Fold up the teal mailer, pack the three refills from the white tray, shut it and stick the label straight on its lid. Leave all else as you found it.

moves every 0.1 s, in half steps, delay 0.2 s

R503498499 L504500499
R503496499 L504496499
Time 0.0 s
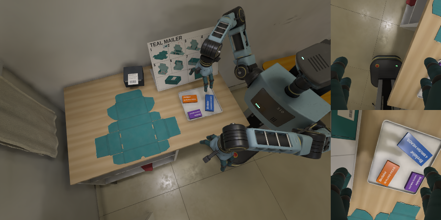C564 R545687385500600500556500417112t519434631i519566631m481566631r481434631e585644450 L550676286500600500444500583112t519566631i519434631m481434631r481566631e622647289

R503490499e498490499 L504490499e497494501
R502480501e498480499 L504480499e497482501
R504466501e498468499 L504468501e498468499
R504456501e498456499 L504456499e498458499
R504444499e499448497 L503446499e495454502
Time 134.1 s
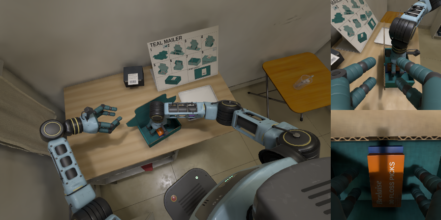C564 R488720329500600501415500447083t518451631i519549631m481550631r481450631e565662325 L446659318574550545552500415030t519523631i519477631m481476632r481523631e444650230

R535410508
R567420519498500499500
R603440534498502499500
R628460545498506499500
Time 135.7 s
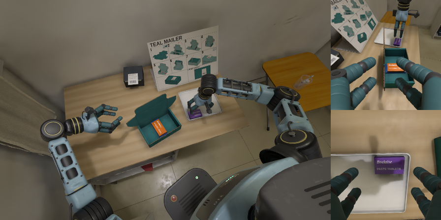C564 R543703352500600501404500473083t518451631i519549631m481550631r481450631e618651334 L446659318574550545552500415030t519523631i519477631m481476632r481523631e445650230

hold
hold
R501498496
hold
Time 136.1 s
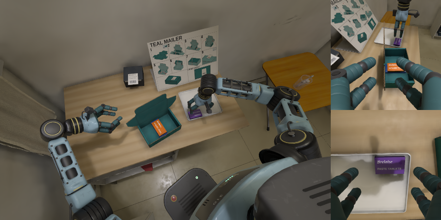C564 R543703352500600501404500474083t518451631i519549631m481550631r481450631e618651334 L446659318574550545552500415030t519523631i519477631m481476632r481523631e445650230

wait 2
R496530499t500501500i500499500m500499500r500501500
R492560499
R488582498
R488582498
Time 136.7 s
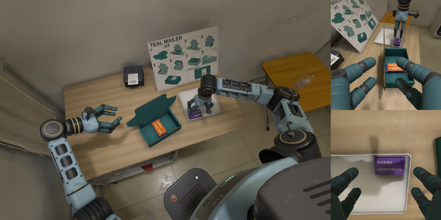C564 R543706352500600501404500473082t518451631i519549631m481549631r481451631e617653333 L446659318574550545552500415030t519523631i519477631m481476632r481523631e445650230

R492570497
R497554497
R499534497
R501518498
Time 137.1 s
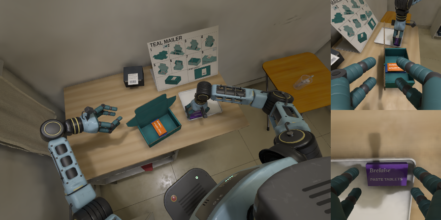C564 R541718352500600500404500474081t518452631i519549631m481549631r481451631e615657332 L446659318574550545552500415030t519523631i519477631m481476632r481523631e445650230

R506508500
R512504502
R516504503
R518504504m500498500
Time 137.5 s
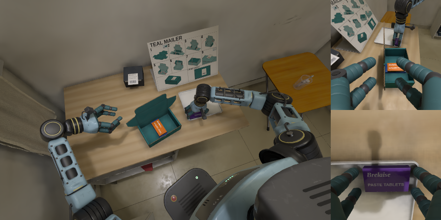C564 R541721352500600501404500473082t518452631i519550631m481550631r481451631e615657331 L446659318574550545552500415030t519523631i519477631m481476632r481523631e445650230

R512504502m500497501
R504506499i500497501m500496501
R501510498
R501516498i500496501m500495501
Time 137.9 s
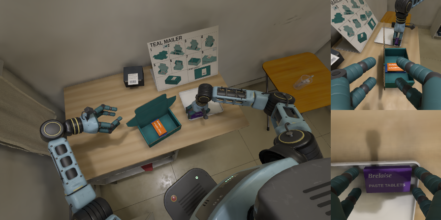C564 R543721352499600501404499473083t518452631i519551631m481551631r481451631e617657331 L446659318574550545552500415030t519523631i519477631m481476632r481523631e445650230

R503518499m500495501
Ri500496501m500495501
Rm500495501
hold
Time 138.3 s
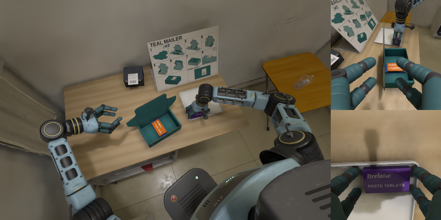C564 R542721352497600501404497473082t518452631i519549631m481550630r481451631e617657331 L446658318574550546552501415030t519523631i519477631m481476632r481523631e445650230

Rm500495501
Rm500494502
R504512499
R503506499
R500502500
R498496499
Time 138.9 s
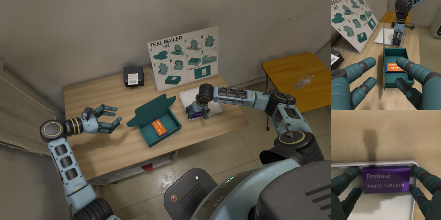C564 R542721352496600500404497473081t518452631i519549631m481549631r481451631e617657331 L446659318574550545552501415030t519523631i519477631m481476632r481523631e445650230

R500494500
Rm500495501
hold
R506498500
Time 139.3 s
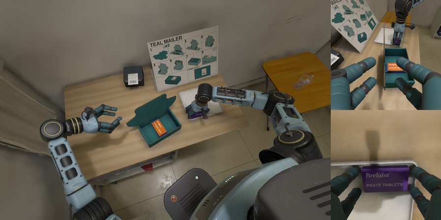C564 R542720352499600500404499473079t518452631i519547632m481547632r481451631e616657331 L446659318574550545552500415030t519523631i519477631m481476632r481523631e445650230

R511500500i500501500m500497500
R512502502i500502499m500498500
R512506502
R512510502
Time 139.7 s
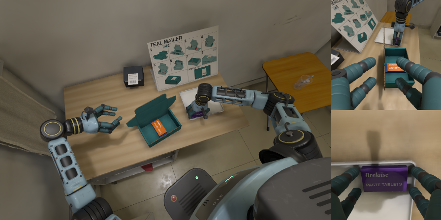C564 R543720352499600501404500473079t518452631i519547632m481547632r481451631e616657331 L446659318574550545552500415030t519523631i519477631m481476632r481523631e445650230

R512512502m500498500
R512514502m500497500
R508516501
R504518499m500494500
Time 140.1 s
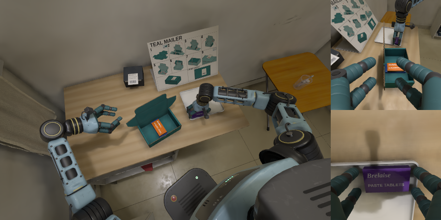C564 R544721353498600501404499473082t518452631i519550631m481551631r481451631e618656331 L446658318574550546552501415030t519523631i519477631m481476632r481523631e445650230

Ri500498501m500493501
R501516498m500492501
Ri500498501
Ri500497501m500492502
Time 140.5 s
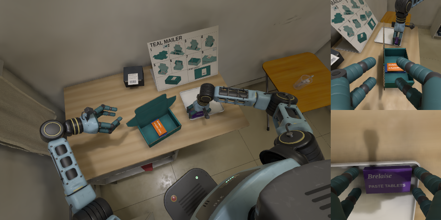C564 R544721353497600500404497473082t518452631i519550630m481551630r481451631e618656331 L446658318574550545552501415030t519523631i519477631m481476632r481523631e445650230

Rm500492502
Rm500491502
R504514499i500498502
R503508499
R503500499m500491502
R501492498
R499486497
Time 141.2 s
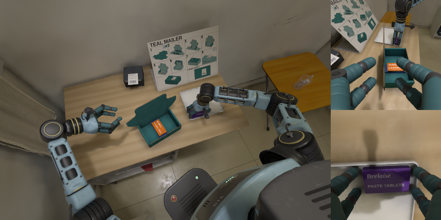C564 R544721353497600500404497473081t518452631i519548632m481549631r481451631e618656331 L446659318574550545552501415030t519523631i519477631m481476632r481523631e445650230

Ri500499500
Rm500500499
R503494497i500501499m500505499
R506498500m500506499
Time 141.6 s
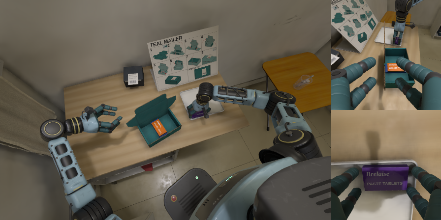C564 R543719353499600500404500473079t518452631i519547632m481542632r481451631e617656331 L446659318574550545552500415030t519523631i519477631m481476632r481523631e445650230

R506502500m500505499
R506506500
R510506501
R514504503m500501500
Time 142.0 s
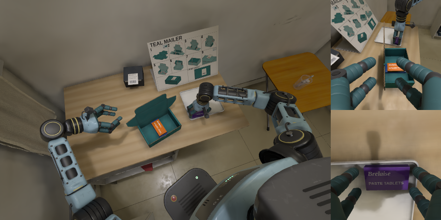C564 R544720353500600501404500474081t518452631i519548631m481548631r481451631e617656331 L446659318574550545552500415030t519523631i519477631m481476632r481523631e445650230

R518500504
R518500502
R510500501
R501500498
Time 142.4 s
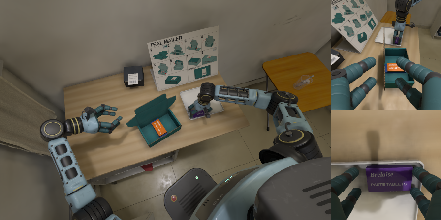C564 R546720353500600501404500473081t518452631i519548631m481549631r481451631e619655331 L446659318574550545552500415030t519523631i519477631m481476632r481523631e445650230

R495506496
R495512496
R497516497
R499516497
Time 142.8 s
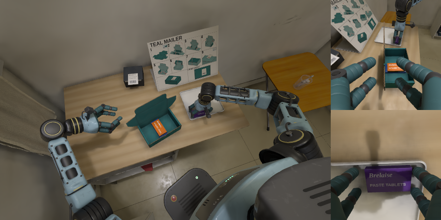C564 R546721353500600501404500474081t518452631i519548631m481549631r481451631e619655331 L446659318574550545552500415030t519523631i519477631m481476632r481523631e445650230

hold
hold
hold
Rt500506500i500495500m500495500r500505500
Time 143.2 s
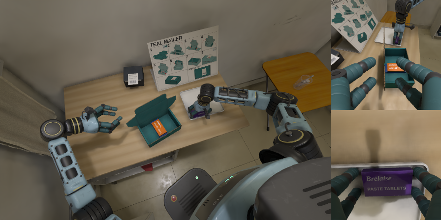C564 R546723353500600501404500474081t518452631i519548631m481549631r481451631e619656330 L446659318574550545552500415030t519523631i519477631m481476632r481523631e445650230

hold
Rt500506500m500495500r500505500
Ri500495500m500495500r500505500
Ri500498500m500498500r500502500
Rt500505500i500493500m500493500r500506500
